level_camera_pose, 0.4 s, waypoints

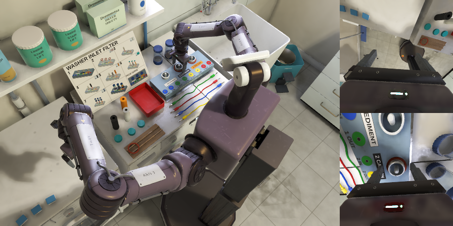R 111 1260 1076, 0 100 0, -65 0 76, 76. L -284 995 403, 0 100 0, 62 0 79, 110. Base. Camera 1320, 4 86 51, 100 -5 0
R528815519500600500435500576076 L429749351500600500562500579110 B500500500

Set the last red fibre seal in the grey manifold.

R519802507499600499435500576076 L429748351
